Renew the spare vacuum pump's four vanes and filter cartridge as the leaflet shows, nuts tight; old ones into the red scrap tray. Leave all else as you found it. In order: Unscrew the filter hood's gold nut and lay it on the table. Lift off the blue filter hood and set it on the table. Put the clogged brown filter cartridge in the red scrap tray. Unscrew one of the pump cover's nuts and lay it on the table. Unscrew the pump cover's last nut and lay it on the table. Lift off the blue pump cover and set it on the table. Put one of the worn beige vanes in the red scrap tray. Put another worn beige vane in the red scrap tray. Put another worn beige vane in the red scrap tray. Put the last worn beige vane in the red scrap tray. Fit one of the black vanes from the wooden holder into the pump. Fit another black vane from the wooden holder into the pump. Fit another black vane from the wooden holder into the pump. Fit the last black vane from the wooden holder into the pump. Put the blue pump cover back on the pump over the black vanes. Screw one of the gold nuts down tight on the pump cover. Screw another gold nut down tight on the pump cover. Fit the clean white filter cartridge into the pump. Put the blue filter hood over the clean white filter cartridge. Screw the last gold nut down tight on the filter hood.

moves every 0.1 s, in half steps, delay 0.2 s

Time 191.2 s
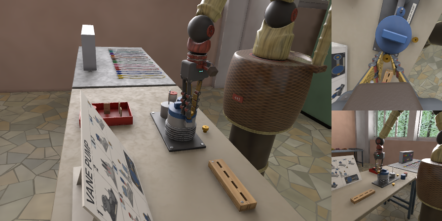C525 R529588443500600501588499548024e574433485

R501500503497624501500
R500500504498614499510
R501500503498574499500
R501500503500530500500
hold
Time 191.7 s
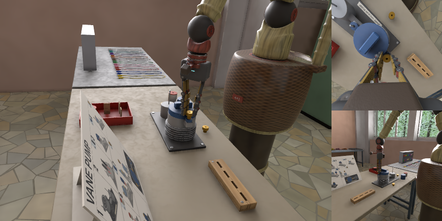C525 R529588443500600500585500447024e574433485

hold
hold
hold
hold
hold
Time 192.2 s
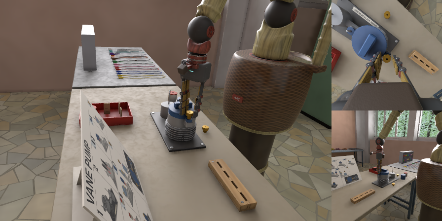C525 R529588443500600500582500442034e574433485

R500498504500450500500
R500498504499400502500
R501498503499380502500
R501496503500378500500
R501496503502378501500
R499496502502378501500
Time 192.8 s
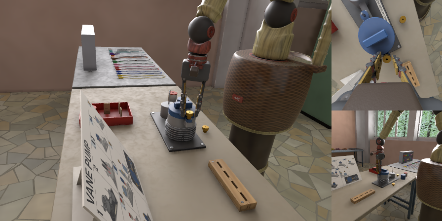C525 R529589444499600500600500496034e574433485

R501496503500378500500
R501496503500378500500
R500498504500378500500
R500498504502376501500
R499496502502376501500
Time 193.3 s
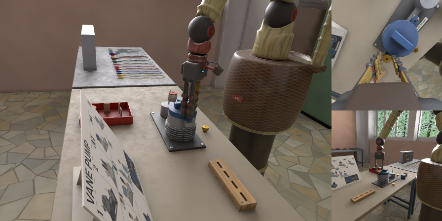C525 R529588443500600500547500588034e574433485

R499496502500378500500
R501496503500378500500
R500498504500378500500
R501496503499378502500
R501496503499378502500
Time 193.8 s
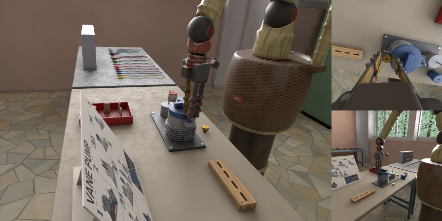C525 R529589444500600500440500580034e574433485

R501496503502378501500
R501498503502378501500
R499498502500378500500
R501498503500388500466
R501496503499428502500
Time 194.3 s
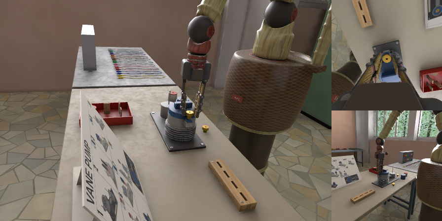C525 R529588443500600500402500481034e574433485

R501496503499472502500
R501496503500494500500
hold
hold
hold
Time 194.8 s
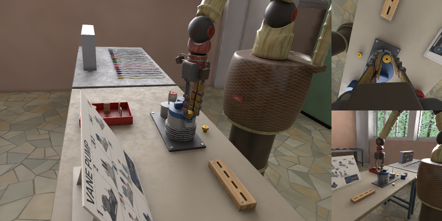C525 R529589443500600500426500432031e574433485

hold
hold
R500496504500550500500
R500496504500600500500
R502496505498622499500
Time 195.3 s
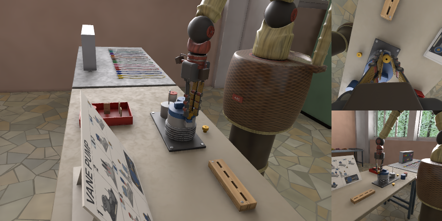C525 R529589443500600500426500432024e574433485

R502496505498622499500
R502496505498622499500
R503496503498622499500
R503496503498622499500
R503496503499622497500
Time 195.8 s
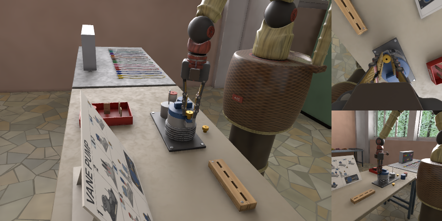C525 R529589443499600500404500528024e574432485

R501496503499624497500
R501496503498624499500
R501496503498622499500
R501496503496622499500
R501496503496622499500
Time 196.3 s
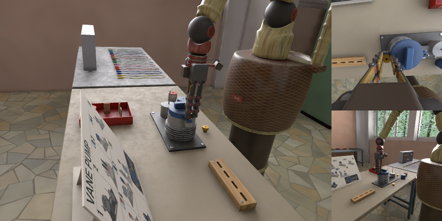C525 R529589444500600501484499599024e574433485

R501496503497622501500
R501496503497622501500
R501496503497622501500
R499496502497622501500
R499496502498622499500
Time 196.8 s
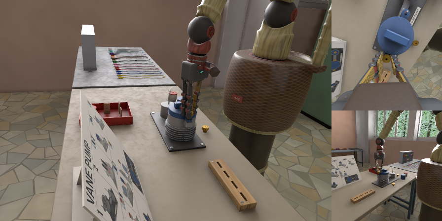C525 R529589444500600500575500566024e574433485

R499496502498622499500
R499496502498614499510
R499496502500572500500
R499496504500528500500
hold
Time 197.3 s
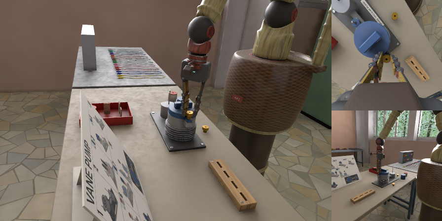C525 R529589443500600500588500453024e574433485

R501496503
hold
hold
hold
hold
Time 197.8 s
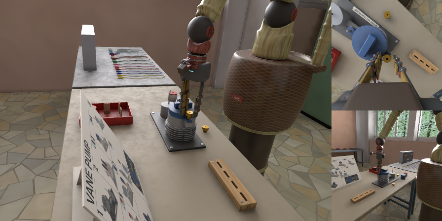C525 R529589443500600500582500442034e574433485

R500498504500452500500
R500496504500402500500
R501496503500378500500
R501496503499378502500
R501498503499378502500
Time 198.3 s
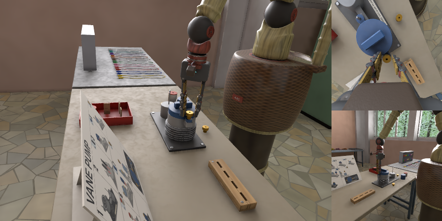C525 R529589444500600500596500473034e574433485

R501496503502378501500
R499496502502378501500
R499496502500378500500
R500498504500376500500
R500498504500376500500
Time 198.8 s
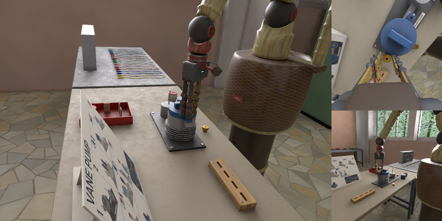C525 R529588443500600500557500582034e574433485

R501496503502378501500
R501496503502378501500
R501496503500378500500
R501498503500378500500
R501496503499378502500
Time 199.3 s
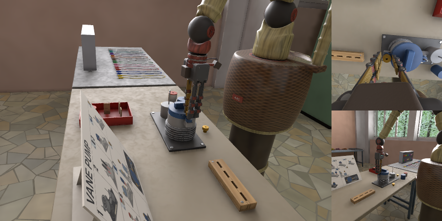C525 R529589443500600500450500586034e574433485

R501496503499378502500
R500496504502378501500
R499498504502378501500
R499498502500378500500
R501496503500378500500
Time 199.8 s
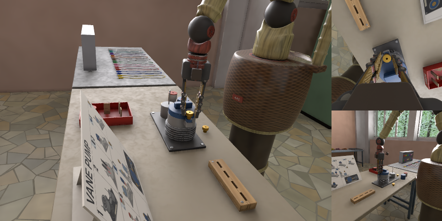C525 R529588444500600500400500492034e574432485

R501496503499378502500
R501496503499386502466
R501498503500428500500
R501496503500472500500
hold
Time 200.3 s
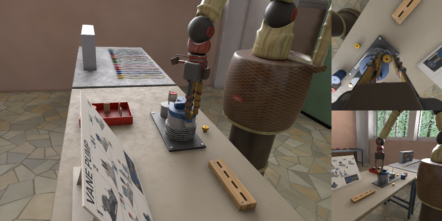C525 R529588444500600500458500409034e574433485

hold
hold
hold
hold
hold
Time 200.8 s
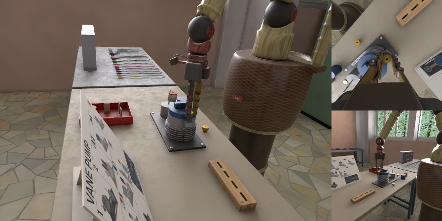C525 R529588443500600500463500407025e574432485

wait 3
R500496504
hold
hold
R500496504500550500500
R500496504500600500500
R500496504500622500500
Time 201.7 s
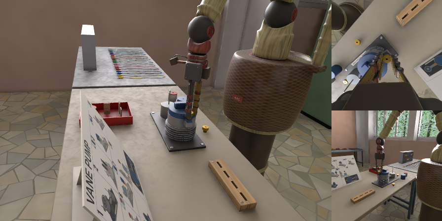C525 R529588443500600500460500409024e574432485

R500496504498624499500
R500496504498624499500
R500496504498624499500
R500496504499624497500
R500496504499624497500
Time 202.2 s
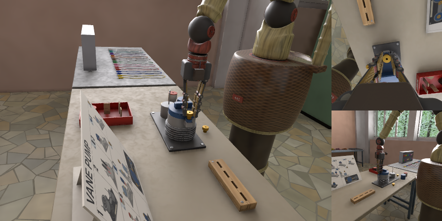C525 R529588443499600500400499494024e574432485

R502496505498624499500
R502496505498624499500
R502496505498624499500
R502496505499624497500
R502496505498624499500
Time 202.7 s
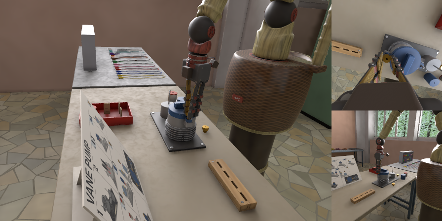C525 R529589443499600500452499588024e574432485

R502496505498624499500
R502496505498622499500
R502496505498622499500
R502496505498624499500
R502496505497624501500
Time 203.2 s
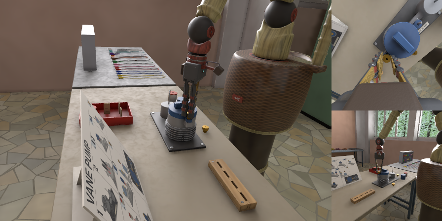C525 R529589443500600501558500582024e574433485

R502496505497624501500
R502496505498624499500
R500496504500624500500
R500496504500614500510
R500496504500574500500
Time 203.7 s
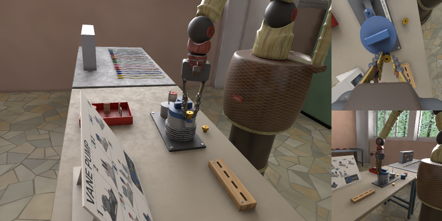C525 R529589444500600500599500483024e574432485

R500496504500530500500
hold
hold
hold
hold
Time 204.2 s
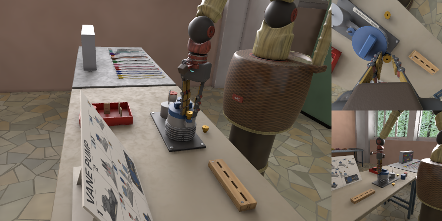C525 R529589444500600500582500442033e574432485

R502496501
hold
hold
hold
R501498503500452500500
R501498503500406500500
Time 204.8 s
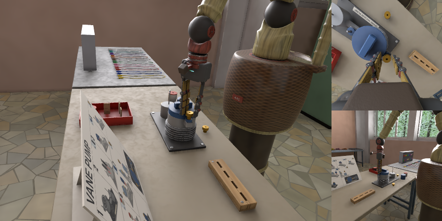C525 R529588444499600500582501442034e574432485

R501496503500386500500
R500496504500384500500
R499496504500382500500
R501498503500382500500
R501496503502384501500
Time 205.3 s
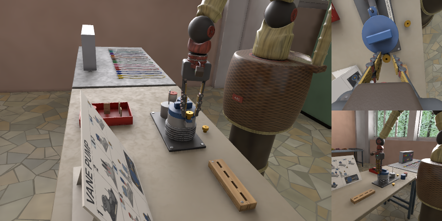C525 R529588444500600500599500514034e574432485

R501496503502384501500
R499496502500382500500
R501498503500382500500
R500498504500384500500
R500496504500384500500
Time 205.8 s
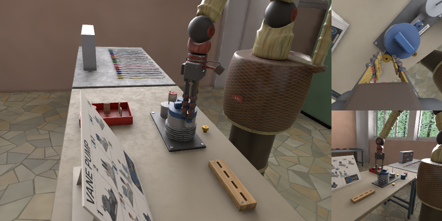C525 R529588444500600500534500594034e574432485

R501496503499384502500
R501496503499382502500
R501496503502382501500
R499496502502384501500
R499498502500384500500
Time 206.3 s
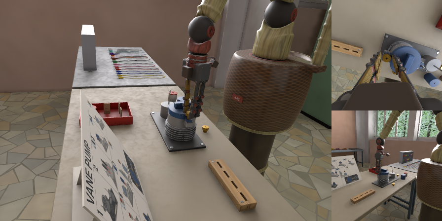C525 R529588444500600499433500575034e574432485

R501498503500384500500
R501496503499384502500
R501496503501382503500
R500496504502382501500
R501498503500384500500
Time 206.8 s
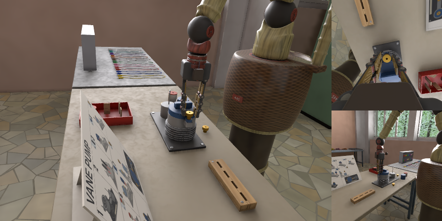C525 R529588444500600500403500477034e574432485

R501498503500384500500
R501496503500392500466
R501496503500432500500
R501496503499474502500
hold
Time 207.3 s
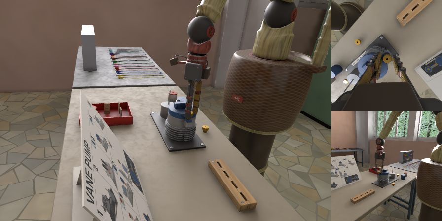C525 R529589444500600500472500404034e574433485

hold
hold
hold
R500498506
hold
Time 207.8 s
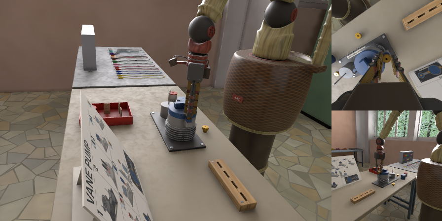C525 R529588443499600500483500401025e574432485

hold
R500498506501546498500
R500498506501592498500
R500498506500610500500
R502498507500612500500
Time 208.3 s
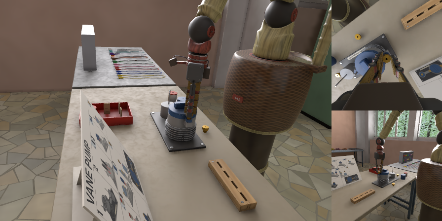C525 R529588443500600500471500404024e574432485

R502498507498614499500
R502498507498614499500
R502498507500614500500
R502498505501614498500
R502498505501614498500
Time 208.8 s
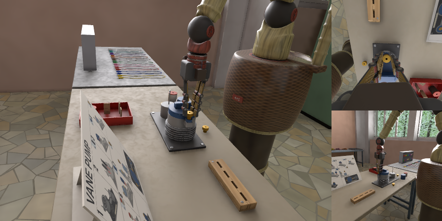C525 R529588443500600499403500474024e574432485

R502496505499614497500
R502496505499614497500
R502496505499614497500
R502496505498614499500
R503496503498614499500
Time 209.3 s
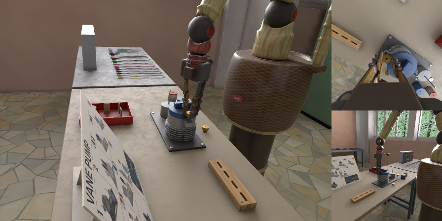C525 R529588443500600500428500570024e574432485

R503496503498614499500
R503496503499614497500
R503496503496614499500
R501496503498614499500
R501496503498612499500
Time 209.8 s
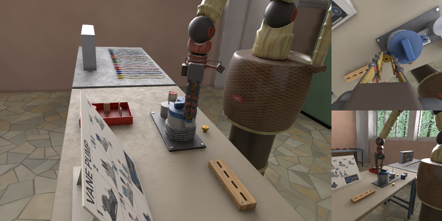C525 R529588444500600501523500597024e574432485

R501496503498612499500
R500496504498614499500
R500496506498614499500
R502496507500614500500
R502498507500608500500
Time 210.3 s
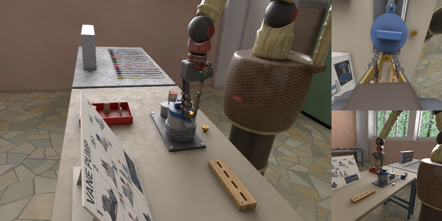C525 R529588443500600500595500530025e574432485

R500498504500568500500
R500498504500528500500
hold
hold
R500498506500500500519
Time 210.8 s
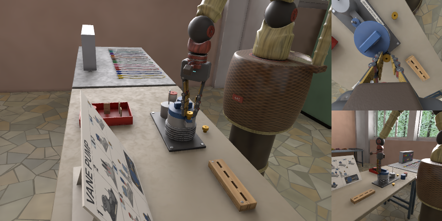C525 R529588443500600499592500461024e574432485

hold
hold
hold
hold
R501496503
R502496501
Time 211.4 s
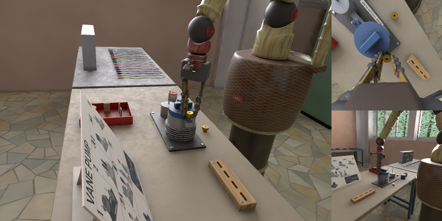C525 R529589444500600499592500460031e574432485

hold
R501494503500498500500
R501474503500488500500
R502452505500474500500
R512436518502442501500
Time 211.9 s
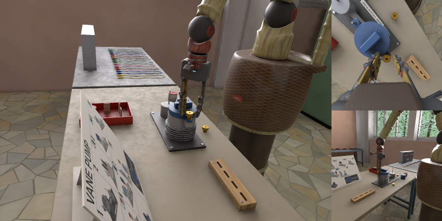C525 R529588444500600500592500461043e574432485

R525438535502412501500
R541462555500396500500
R551490567500394500500
R555506573503394499500
R553508572503394499500
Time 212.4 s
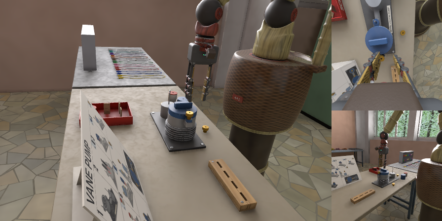C525 R536576452499600499596501529043e582422493

R552520570502394501500
R550534565502394501500
R541556550502394501500
R526572534502394501500
R515584523503394499500
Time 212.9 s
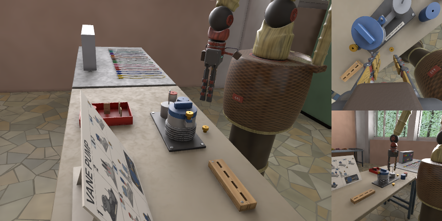C525 R549582469499600499530501595043e587419500

R508582514502396501500
R505572510500410500500
R507554509500430500500
R504528506499460502500
hold
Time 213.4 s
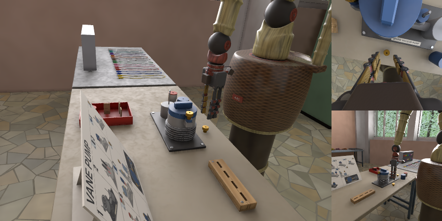C525 R552604473501600500444500583043e576432493

hold
hold
R499512502
R499528502
R500542500
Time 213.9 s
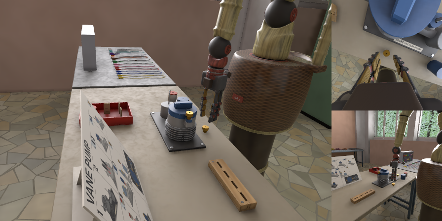C525 R553606474500600500435500576043e575435492

R500546500
R501538503
R501526503
R501512503
hold
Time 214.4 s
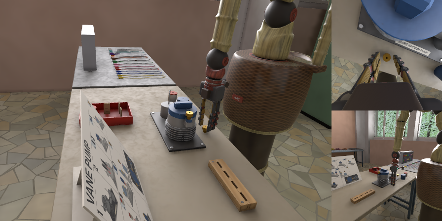C525 R552617473500600500435500576043e569444487

hold
R501496503500500500460
R501496503500500500460
R499498502500500500460
hold
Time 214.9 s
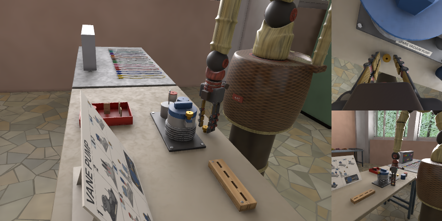C525 R553618473500600500435500576043e569446487

R501498503498500499463
R501496503
R501496503500500500500
hold
hold
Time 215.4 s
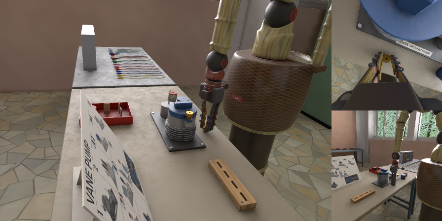C525 R553618473500600500435500576025e568446487

hold
R500476504500480500500
R499452504500456500500
R495428502500430500500
R492416503500410500500
